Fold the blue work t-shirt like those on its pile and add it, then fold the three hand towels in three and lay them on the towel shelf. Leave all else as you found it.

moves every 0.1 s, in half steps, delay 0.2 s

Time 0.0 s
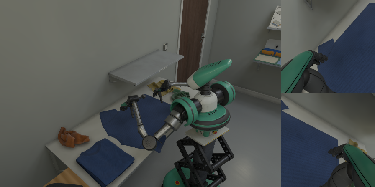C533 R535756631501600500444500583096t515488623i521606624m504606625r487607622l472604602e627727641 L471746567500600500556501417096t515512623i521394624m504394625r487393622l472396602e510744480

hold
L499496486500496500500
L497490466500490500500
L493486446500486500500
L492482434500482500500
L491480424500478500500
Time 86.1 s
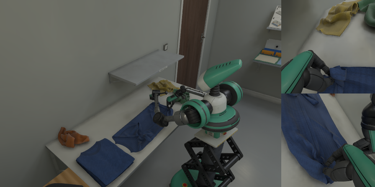C533 R563783633494600501401494489000t516543624i517560625m507545563r490543556l478542551e671758631 L530783656500600507512507401000t515464625i517449625m506455563r490458556l478458551e533749545

R483454447503496508500 L481454445512512499500
R481450445503496508500 L479452444514512499500
R479448444503496508500 L477450444514512499500
R477448444503496508500 L475450442514512499500
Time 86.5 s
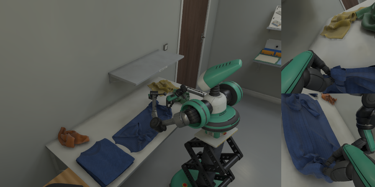C533 R560774623489599503402489486000t516543624i517560625m507545563r490543556l478542551e668759630 L526774646501599517505517402000t515464625i517449625m506455563r490457556l478458551e527751532

R475446444503496508500 L471446442514512499500
R471444446501498508500 L469446445512510499500
R469444445 L469446447
R469444445 L469444447
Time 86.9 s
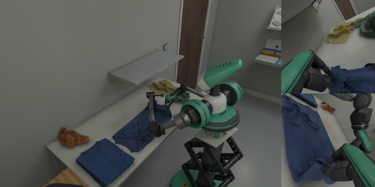C533 R555763611483598504403484483000t516544624i517560626m507545563r490543556l478542551e660758630 L521763634503596527496527404000t515464625i517449625m506455563r490457556l478458551e522749518

R469444447 L467444447
R469444449 L467444447
R467444449e436458502 L467446449
R467444449e443438515 L468446451
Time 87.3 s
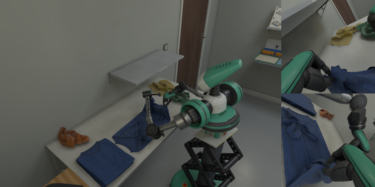C533 R549752600481598504403482483000t516544624i517560626m507545563r490543556l478542551e647755629 L514751623504595530495530405000t515464625i517449625m506455563r490457556l478458551e518744508

R470446451e447430519 L468448453
R470450454e448442505 L470450454
R472452456 L470452456
R472454458 L472452460
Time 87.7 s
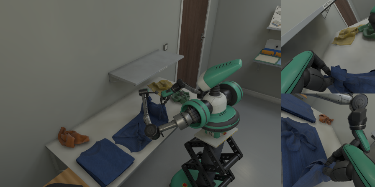C533 R542739588482598504403483483000t516544624i517560626m507545563r490543556l478542551e631741631 L507739611504595530494530405000t515464625i517449625m506455563r490457556l478458551e515737500

R475456462500500502500 L473456462
R475460466 L475460466
R477464470e467454493 L477466470
R479468472e476444502 L480470474
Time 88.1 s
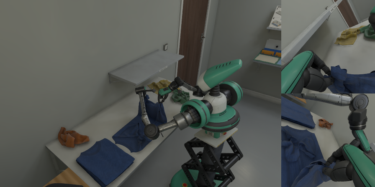C533 R536731581481598504403482483000t516544624i517560626m507545563r490543556l478542551e624736627 L501731604504595530494530405000t515464625i517449625m506455563r490457556l478458551e514734497

R482470478e484442505 L482472478
R486478483e490456503 L486478483
R493488493
L500498498
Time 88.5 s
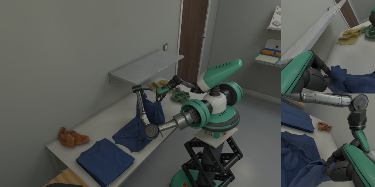C533 R532724575481598505403482483000t516544624i517560626m507545563r490543556l478542551e618725627 L497724598504595530494530405000t515464625i517449625m506455563r490457556l478458551e513731495

hold
hold
hold
hold
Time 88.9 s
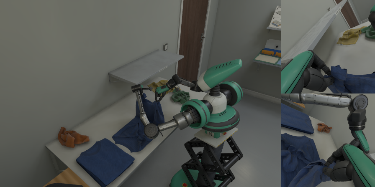C533 R531723574481598504403482483000t516544624i517560626m507545563r490543556l478542551e618723627 L496723597504595529494530405000t515464625i517449625m506455563r490457556l478458551e513730494

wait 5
R502500500
R502500502 L502498502 B500501500
R502500504 L502498504 B499502500
R504498504 L505500506 B499503501
R505498506 L505500506 B499503501
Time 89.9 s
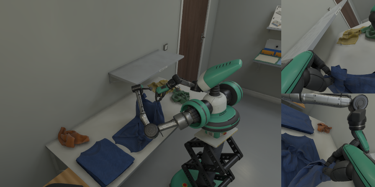C533 R531723574481598504403482483000t516544624i517560626m507545563r490543556l478542551e618723627 L496723597504595529494530405000t515464625i517449625m506455563r490457556l478458551e513730494

R507498507 L507498509500502500500 B499504501
R507500511 L507498513 B498505501
R509500513500502500500 L509500513 B498506502
R509500513 L509500513 B498506502
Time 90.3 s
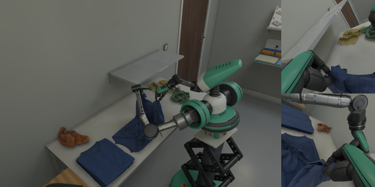C533 R531723574481598504403482483000t516544624i517560626m507545563r490543556l478542551e618723627 L496723597504596529494530405000t515464625i517449625m506455563r490457556l478458551e512731494

R509498513 L511498515 B498507502
R512498517 L512498519502502500500 B498508503
R514500519 L514500521 B497509503
R514500519 L512500521 B497509503
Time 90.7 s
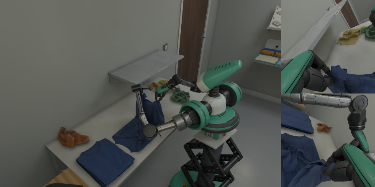C533 R531723574481598505403482483000t516544624i517560626m507545563r490543556l478542551e618724626 L496723597504596529494529405000t515464625i517449625m506455563r490457556l478458551e511731494

R514500521500502500500 L516498521 B497510503
R516498523 L518498522500502500500 B497511503
R516500525 L516500527 B496512503
R516500525500502498500 L516500527 B496512503
